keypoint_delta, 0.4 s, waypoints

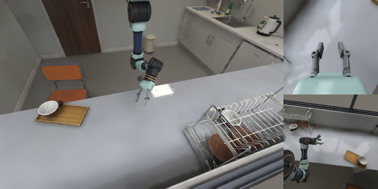R 18 578 484, -35 67 -65, -80 15 58, 45. Base. Camera 710, 3 73 68, 100 -4 0

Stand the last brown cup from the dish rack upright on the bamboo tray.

R639493494538502499526503479
